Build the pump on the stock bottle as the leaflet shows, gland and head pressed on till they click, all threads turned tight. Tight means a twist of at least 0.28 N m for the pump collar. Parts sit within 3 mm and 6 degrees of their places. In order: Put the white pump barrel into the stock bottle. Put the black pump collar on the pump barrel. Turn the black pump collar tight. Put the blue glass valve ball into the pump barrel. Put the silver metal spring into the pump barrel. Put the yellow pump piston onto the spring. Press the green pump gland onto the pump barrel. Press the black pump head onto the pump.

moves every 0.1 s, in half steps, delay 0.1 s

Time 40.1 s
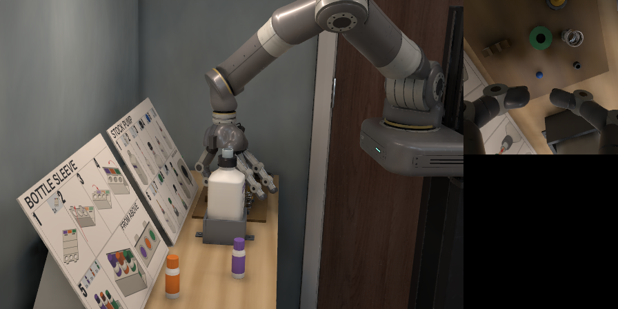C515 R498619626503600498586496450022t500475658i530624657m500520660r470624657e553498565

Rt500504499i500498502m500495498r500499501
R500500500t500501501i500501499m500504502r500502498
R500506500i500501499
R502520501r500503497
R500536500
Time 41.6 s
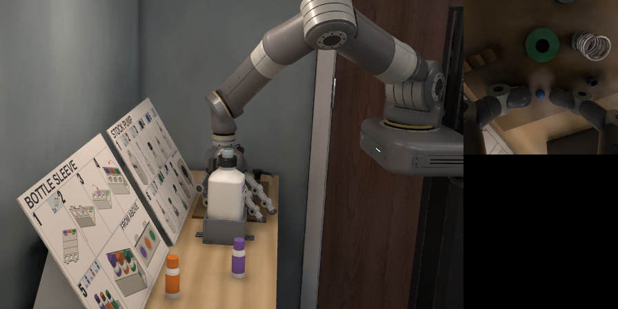C515 R498633625503600498586497450017t500479658i530624657m500519660r470623658e548507565

Rt500504500m500495500
Rm500495500
Rt500503500m500495500
Rt500499499m500499499
R502498501t500501499i500497503m500497498r500497503
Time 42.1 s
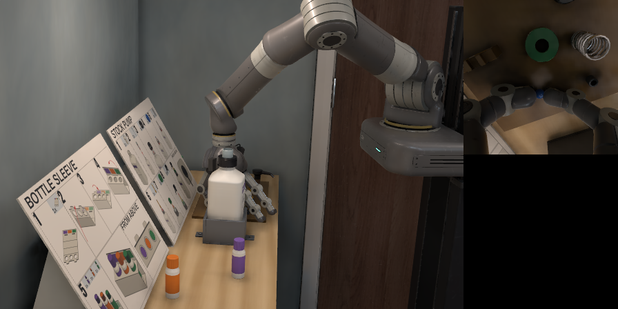C515 R498633625503600498586497449007t500483658i530624657m500513661r470625657e548507565

R500492500t500502498i500493506m500496497r500493506
R500482500t500503499m500495498r500493506
R501470498500498500500i500492506r500492506
R501456498t500503499i500492506r500492506
R501432494500494500500i500492506r500492506
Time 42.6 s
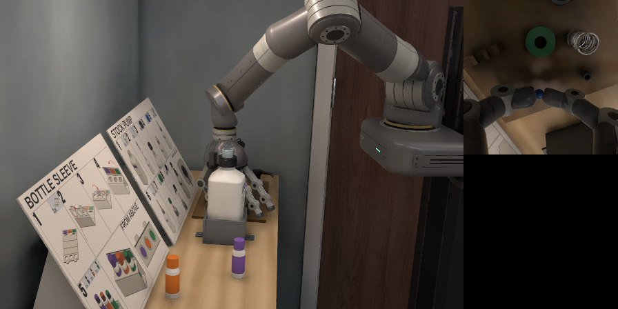C515 R499628625503600498586497450006t500483658i530616664m500512660r470616664e550504565

R500410487500490500500t500503499i500492505r500492505
R501394474501486498500i500493504m500495498r500492505
R502388463501484498500
R502388453501484498500i500494503r500494503
R504392444501484498500i500494503
